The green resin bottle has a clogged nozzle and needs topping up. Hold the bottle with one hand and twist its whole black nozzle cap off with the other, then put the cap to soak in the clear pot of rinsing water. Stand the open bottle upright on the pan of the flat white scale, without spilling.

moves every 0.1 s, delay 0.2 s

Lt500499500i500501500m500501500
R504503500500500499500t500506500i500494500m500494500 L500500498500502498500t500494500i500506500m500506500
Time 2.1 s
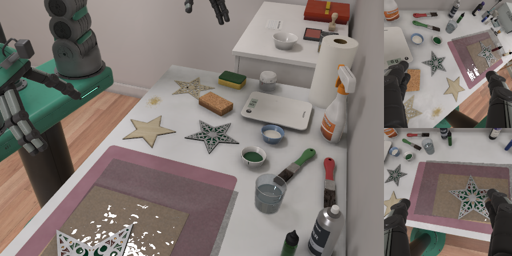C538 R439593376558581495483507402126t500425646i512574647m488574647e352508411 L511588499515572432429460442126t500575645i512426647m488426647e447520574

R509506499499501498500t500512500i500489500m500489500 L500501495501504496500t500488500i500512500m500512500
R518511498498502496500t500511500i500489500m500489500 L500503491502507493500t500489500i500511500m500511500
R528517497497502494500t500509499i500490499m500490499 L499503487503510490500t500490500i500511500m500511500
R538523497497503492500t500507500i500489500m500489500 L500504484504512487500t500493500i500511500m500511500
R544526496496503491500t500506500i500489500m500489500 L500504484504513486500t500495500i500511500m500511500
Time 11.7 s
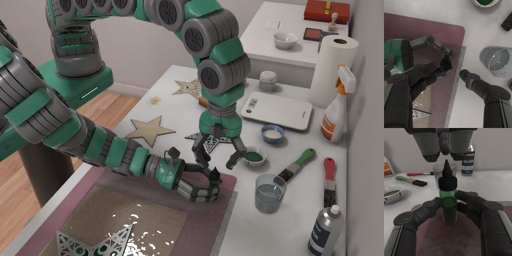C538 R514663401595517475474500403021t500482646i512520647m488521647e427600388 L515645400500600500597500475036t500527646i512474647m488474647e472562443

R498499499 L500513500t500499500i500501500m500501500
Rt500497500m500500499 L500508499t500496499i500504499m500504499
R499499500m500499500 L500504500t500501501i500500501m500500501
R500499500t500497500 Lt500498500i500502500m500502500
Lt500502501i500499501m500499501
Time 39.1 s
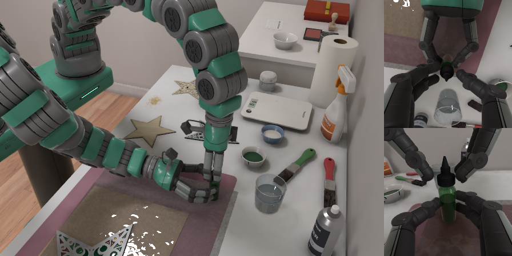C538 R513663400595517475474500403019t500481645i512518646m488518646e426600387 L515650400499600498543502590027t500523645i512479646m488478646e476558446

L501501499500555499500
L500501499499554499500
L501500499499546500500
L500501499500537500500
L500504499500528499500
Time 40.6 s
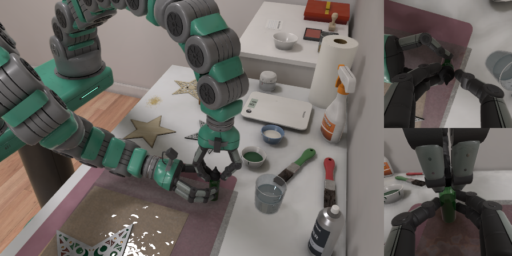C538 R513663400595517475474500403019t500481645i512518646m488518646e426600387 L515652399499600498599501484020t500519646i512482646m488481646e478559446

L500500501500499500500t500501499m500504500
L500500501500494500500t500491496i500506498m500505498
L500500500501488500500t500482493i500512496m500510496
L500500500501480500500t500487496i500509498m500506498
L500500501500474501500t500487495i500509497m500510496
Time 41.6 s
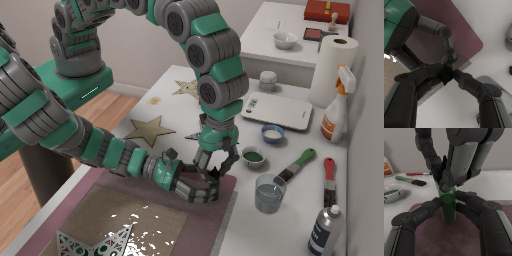C538 R513663400595517475474500403019t500481645i512518646m488518646e426600387 L515652400498600498583502555015t500515645i512483646m488483646e478559446

L499500500501448500500t500478489m500518492
L499500500501447500500
L499499500500448501500
L499499500500448501500
L499500500501448501500
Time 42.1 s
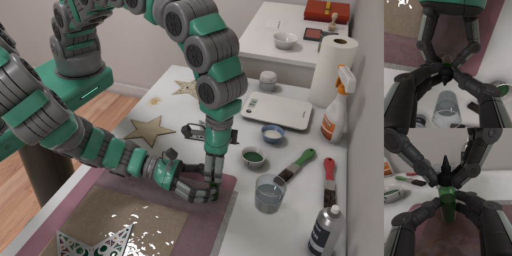C538 R513663400595517475474500403019t500481645i512518646m488518646e426600387 L515652400499600498503502600014t500515645i512484646m488483646e477559446

L499500500501447501500
L499500500501447501500e495502498
L499499499501448501500
L498500499501448501500
L500500499500448500500
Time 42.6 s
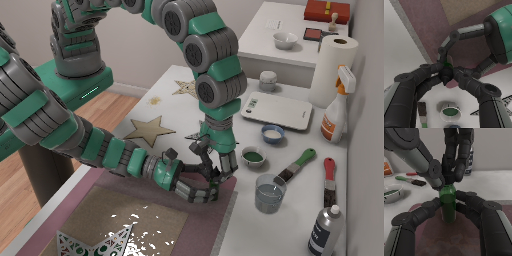C538 R513663400595517475474500403019t500481645i512518646m488518646e426600387 L514651400498600498419499559014t500515645i512484646m488483646e475560445

L500500498500448500500
L500499498501447501500
L500499499501449501500
L501500499501454500500
L501500499501460500500
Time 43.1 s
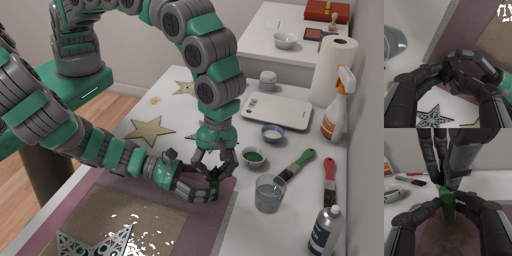C538 R513663400595517475474500403019t500481645i512518646m488518646e426600387 L514651400498600498405498468014t500515645i512484646m488483646e474560445

L501500499500471500500
L500500500500482501500
L500500500500491501500t500481491i500515494m500516494
L500501500500497500500t500486494i500512496m500513496
L499501500
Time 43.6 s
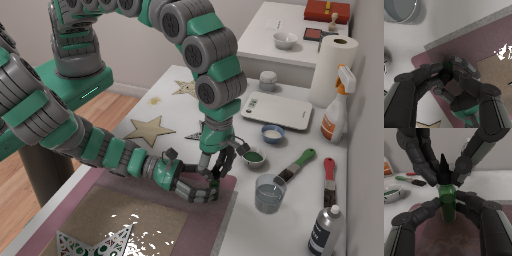C538 R513663400595517475474500403019t500481645i512518646m488518646e426600387 L514651399498600498430497428014t500515645i512484646m488483646e474561444

Lm500513495
Lt500485494
hold
Rt500521491i500482493m500483494 Lt500489496i500509497m500510497
Rt500519492i500484494m500485495 Lt500496499i500503499m500503499
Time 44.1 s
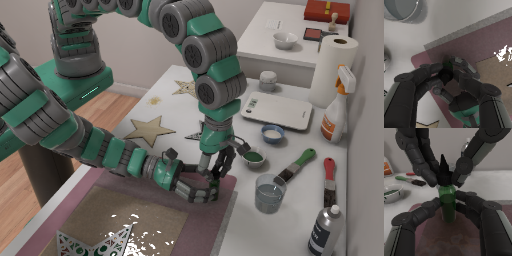C538 R513663400595517475474500403019t500481645i512518646m488518646e426600387 L514651399499600498430498428015t500515645i512483646m488483646e474561444

Rt500518493i500485495m500486495 L500501500t500500499i500499500m500499500
Rt500517493i500486495m500487495 Lt500501499i500499500m500498500
Rt500516494m500487496 Lt500501499i500498500m500498500
Rm500488496 L500498500t500501500m500498500
Rt500515494i500487495 L500496500
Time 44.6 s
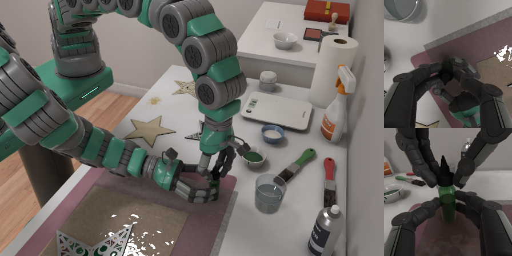C538 R513663400595517475474500403020t500481645i512518647m488518646e426600387 L514652399499600498430498428019t500518645i512481646m488481646e474561444

L500494500i500499500
L500494500e497500499
L500496500t500502500i500501500m500501500
Rm500489496 Li500501500
Rt500514495i500488496 Lt500502500i500500501
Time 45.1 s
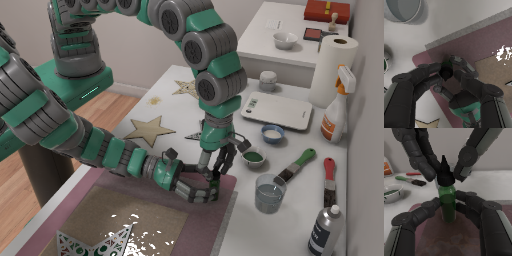C538 R513663400595517475474500403020t500481645i512518646m488518646e426600387 L514649399499600498430498428021t500519645i512480646m488480647e473561444

Li500499500
Lt500498500i500502500m500502500
L501499500t500496500i500506500m500505500
Rt500513495i500489496m500490497 L501499500500500501500i500505500
L501500500t500496501i500505500m500505500
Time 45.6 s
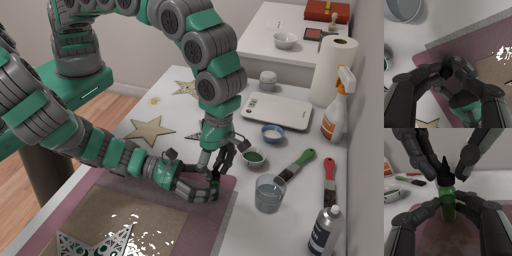C538 R513663400595517475474500403020t500481645i512518647m488518646e426600387 L514649399499600498430498428019t500518645i512482647m488482647e473561444

Lt500496501i500501500m500505500
Lt500499499i500502499m500502499
Lt500496497i500505498m500504498
hold
Lt500495499i500506499m500505499
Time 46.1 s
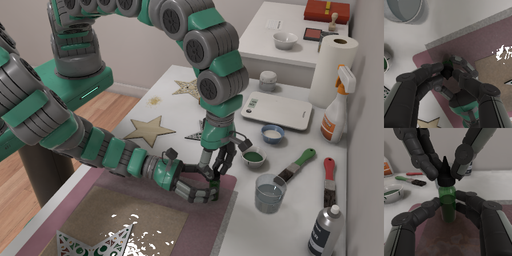C538 R513663400595517475474500403020t500481645i512518647m488518646e426600387 L514649399498600498430497428013t500516645i512485647m488485647e473561444

Li500505499
hold
L500500500500496500500
L500500500500492500500t500496499
L500499499501489500500i500504499m500505499
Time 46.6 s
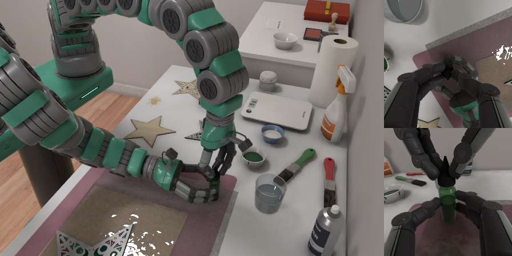C538 R513663400595517475474500403020t500481645i512518647m488518646e426600387 L515649399498600498432497427009t500514645i512487647m488487647e473561444

L500498499501487500500t500495498i500505498m500505498
L500497500500488500500t500494498i500506498m500506498
L500497500500490500500i500506498m500508497
Lt500493497i500507497
L500499500500498501500t500492497i500508497m500508497
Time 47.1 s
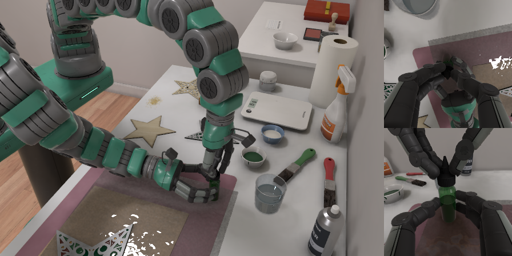C538 R513663400595517475475500403020t500481645i512518647m488519646e426600387 L515648399498600498448498414008t500513645i512488646m488487647e473562444

Lt500491496m500509497
L499500500500500500500i500506498m500510496
L499500500t500494498i500503500m500509497
hold
Li500503499m500510496
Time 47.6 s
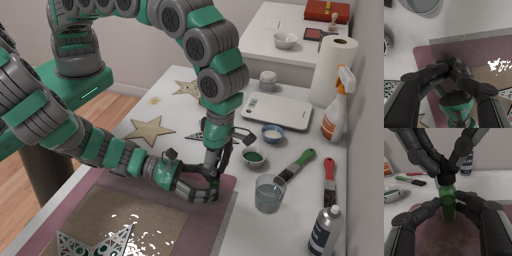C538 R513663400595517475474500403020t500481645i512518647m488519646e426600387 L515647399498600498450498414003t500510644i512493645m488486647e473562443

L501500500t500493497i500504499m500511496
L501499501t500492497
L501498501
L501498501t500492497i500504499
Lm500509497
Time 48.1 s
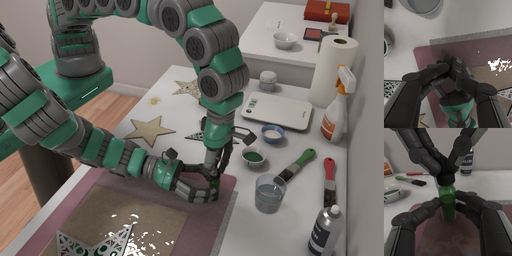C538 R513663400595517475474500403020t500481645i512518646m488519646e426600387 L515647399498600498450498414000t500509644i512495645m488489647e473561444

L500499501t500494497i500502499m500508497
Lm500509497
L500500500
L500500500i500499501
L500495500
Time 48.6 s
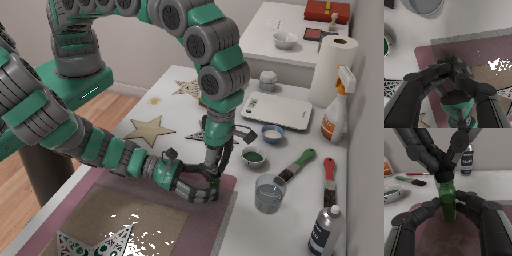C538 R513663400595517475474500403020t500481645i512518646m488519646e426600387 L515646400498600498450498414000t500508644i512497644m488489647e473561444

L501490500
L507484499499500499500t500495498
L515480498498500498500
L524483497494499494500
L531490496491499490500
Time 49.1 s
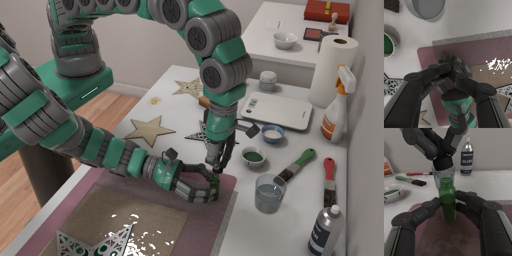C538 R513663400595517475474500403020t500481645i512518646m488519646e426600387 L518640399499600497450497414000t500508644i512497645m488489647e473560444

L534496496489499488500
L535497496488499487500t500493497i500500499m500509496
L532500497489499487500t500492496i500501499m500510496
L529503496490499488500t500491496i500502499m500511496
L523506497491499491500
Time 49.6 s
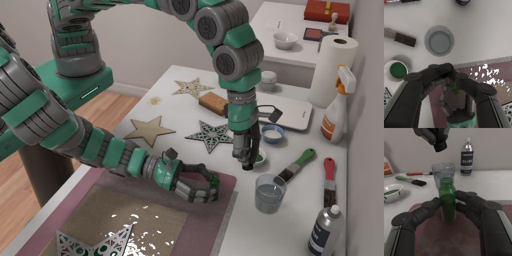C538 R513663400595517475475500403020t500481645i512518646m488519646e426600387 L536637397519596480450492414000t500508644i512497644m488489647e477556453

L518505498492499492500i500503499
L512504499495499494500
L507503499497500497500
L505500499498500498500t500495498i500499501m500509497
Lt500498499i500497501m500507497
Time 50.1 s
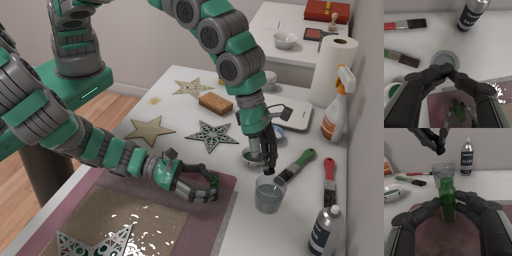C538 R513663400595517475474500403020t500481645i512518646m488519646e426600387 L545640396531590470450489414000t500508644i512499644m488489647e479557457

Li500497501
Lm500506498
L500501500t500495498i500501500m500507497
L502504498500500501500t500494497m500508497
L504509495501500502500
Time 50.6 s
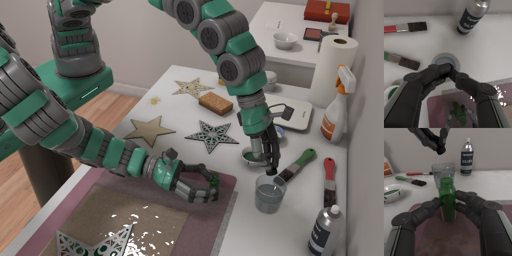C538 R513663400595517475474500403020t500481645i512518646m488519646e426600387 L545640396532590470450489414000t500509644i512496644m488489647e479557458

L507515492503500502500
L508521491503500502500t500494498
L507523492503500503500
L505520494503500503500
L503517496502500502500
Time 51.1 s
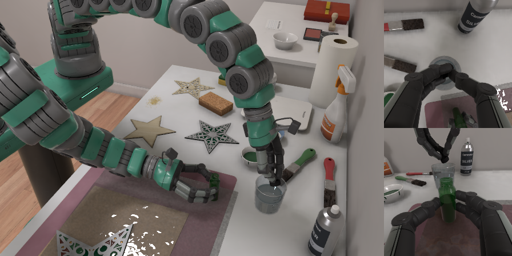C538 R513663400595517475474500403020t500481645i512518646m488519646e426600387 L548648393527593474450490414000t500509644i512498644m488489647e482568450

L501514498
L501510499501500501500
L501506499
hold
hold
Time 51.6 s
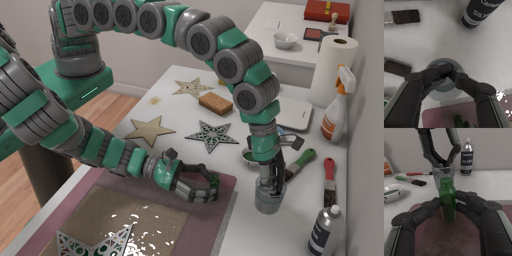C538 R513663400595517475474500403020t500481645i512518646m488519646e426600387 L549655392524594476451491413000t500508644i512498644m488489647e483575446

hold
Lt500497499i500498501m500506498
Lt500498499m500505498
Lt500499499i500499500m500502499
Lt500501500m500499500
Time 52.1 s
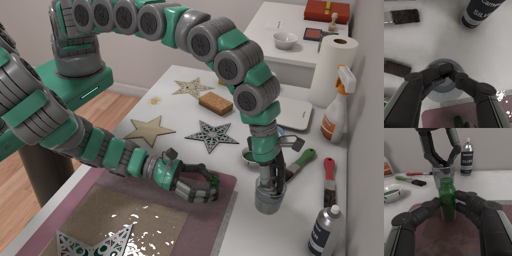C538 R513663400595517475474500403020t500481645i512518646m488519646e426600387 L549655391525594476451491413000t500509645i512497645m488489647e483575446

Lt500501500m500499500
Lt500502500i500498500m500498500
Lt500502500i500497500m500498500
Lt500504500i500495500m500496499
Lt500502500i500495500m500496499
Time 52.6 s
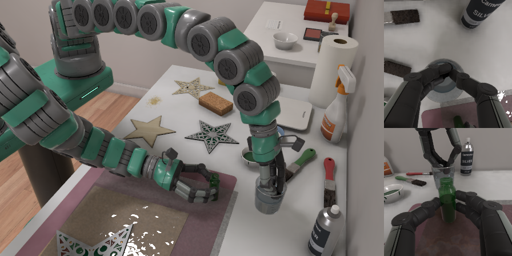C538 R513663400595517475474500403020t500481645i512518646m488519646e426600387 L549655391525594476451491413003t500511645i512496644m488486648e483575446

Li500495501
Lt500502501i500496501m500496501
Lm500496501
Lt500503501
hold
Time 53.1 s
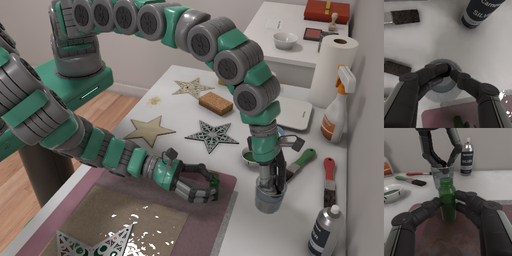C538 R513663400595517475474500403020t500481645i512518646m488519646e426600387 L549655391525594476451491413007t500511644i512491644m488484647e483575446

Lt500504501
Li500499501
Lt500505501m500496501
L500498499i500500501
L499497499
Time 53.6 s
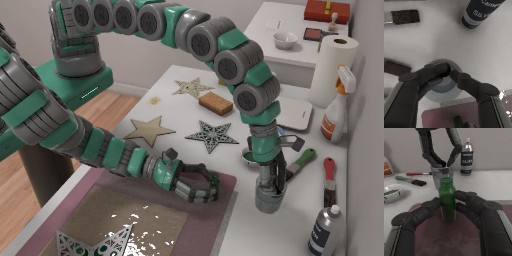C538 R513663400595517475474500403020t500481645i512518646m488519646e426600387 L549655391525594476451491413007t500512644i512491645m488484647e483575446

Lt500505501
L500499500
Lt500503501i500501499
hold
Lt500499502i500505499m500495500
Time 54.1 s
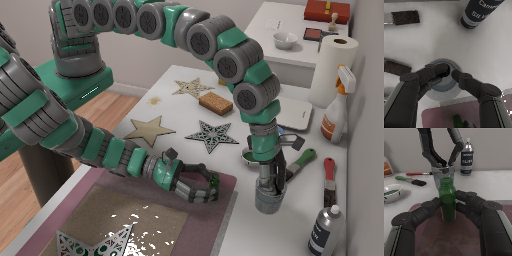C538 R513663400595517475474500403020t500481645i512518646m488519646e426600387 L549654391525594476451491413010t500515644i512491645m488482647e483574446

Lt500497502
Lt500496501i500504500m500496499
Lt500498501m500495499
Lt500501501i500501500m500494500
Lt500504501i500499500m500493502
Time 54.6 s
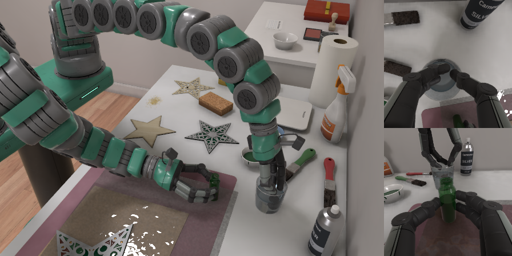C538 R513663400595517475474500403020t500481645i512518646m488519646e426600387 L549654391525594476451491413005t500511646i512496644m488479646e483574446

Lt500505500m500494502
Lt500504499m500496502
Lt500504499
Lt500506500
Lt500508501
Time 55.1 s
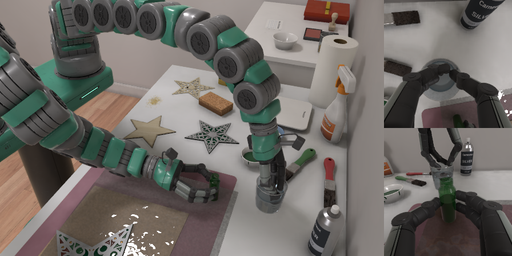C538 R513663400595517475474500403020t500481645i512518646m488519646e426600387 L549654391525594476451491413007t500511644i512496644m488477647e483574446

hold
hold
R501495501500499500500 L499496501
R501490502 L498489502
R502482504500498500500 L496478505498500498500t500498502m500500499
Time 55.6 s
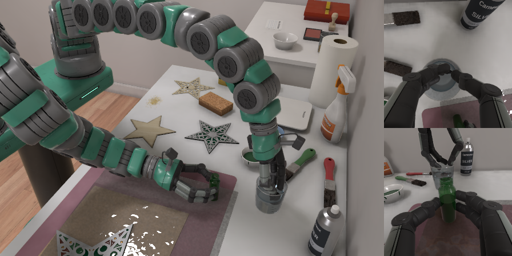C538 R513663400595517475475500403020t500481645i512518646m488519646e426599387 L549653391525594476451491413012t500516644i512496644m488477648e483574446

R504477508500497500500 L495471509496500496500t500496501m500501499e490469519
R505479514500496500500 L494471513495500495500e488468526
R504488512 L496483511497500497500
L499495504499500499500m500499500
hold
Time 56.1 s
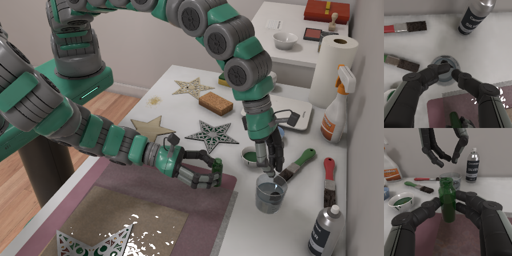C538 R515654405596517480479500402020t500481645i512518646m488519646e424591388 L547640396530591471450489414011t500514646i512496644m488476647e479561456

R500500499
R500500500 L500500500t500503500i500492502m500506500
R501497502 L500498504499500499500t500508500i500483502m500503499
R503493505500499500500 L499495508498500498500t500513500i500479502m500496500
R505491512500498500500 L498491515496500496500t500517500i500479501m500489500
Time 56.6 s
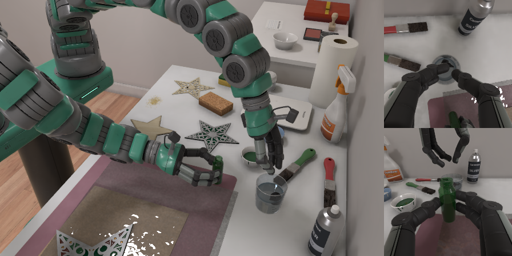C538 R515653405596517480479500402020t500481645i512518646m488519646e424591389 L547641396531590471450489414016t500517646i512489646m488479647e479560456

R508491520500497500500 L497487521495500495500t500515500i500483500m500486500e499481538
R510493527500496500500 L496485526494500494500t500510500i500489500
R511496531500496500500 L494483528493500493500
R511498534500496500500 L494481529492500493500
R512499537500495500500 L495481530492500493500
